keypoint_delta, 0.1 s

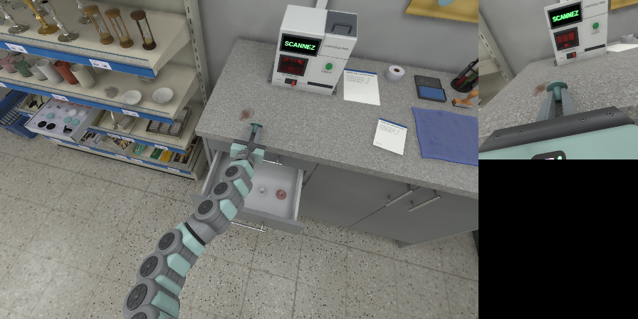R 60 676 518, 26 24 94, 96 0 -26, 17. Base. Head 60 60. Camera 1603, 0 87 50, 100 0 0

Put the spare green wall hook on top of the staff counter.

R500499501476503506524503493 B500500500
